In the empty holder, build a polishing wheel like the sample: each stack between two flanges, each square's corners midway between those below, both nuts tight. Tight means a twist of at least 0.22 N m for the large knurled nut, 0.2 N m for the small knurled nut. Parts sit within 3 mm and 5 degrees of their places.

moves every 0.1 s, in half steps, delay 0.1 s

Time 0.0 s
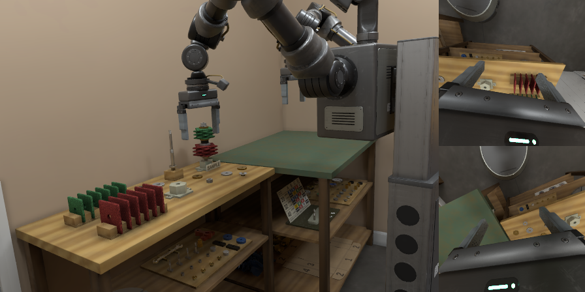C511 R572526576500600500430500428110e607443627 L487540492500600500430500428110e516443442

hold
B500500502
B500500508
B500500516
B500500525
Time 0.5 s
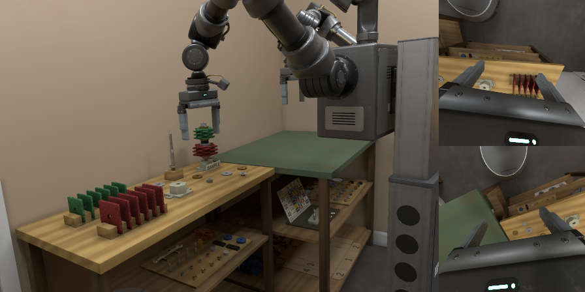C511 R571526575500600500431500427110e606443626 L488540490500600500431500427110e516443441

B500500532
L502500496 B500500539
B500500545
L501500498 B500500552
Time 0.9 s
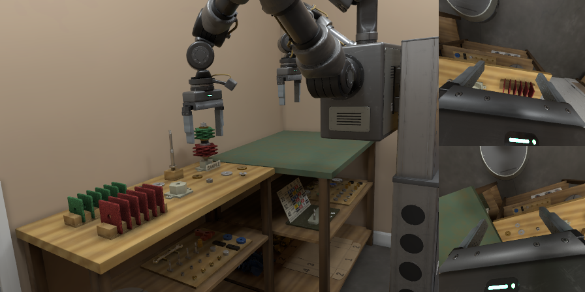C511 R566526568500600500439500420110e596443624 L492540475500600500439500420110e525443431

R501500498 B500500558
B500500563
B500500567
B500500571
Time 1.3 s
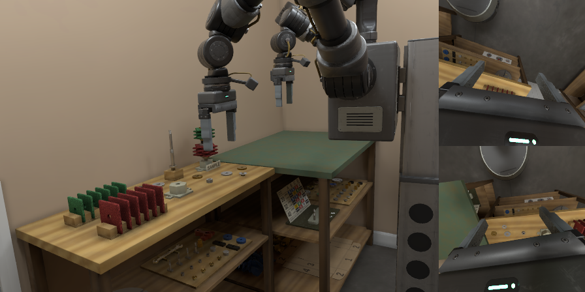C511 R558526553500600500457500410110e574443613 L505540447500600500457500410110e548443409

L503498499 B500500576
B500500579
B500500581
B500500581
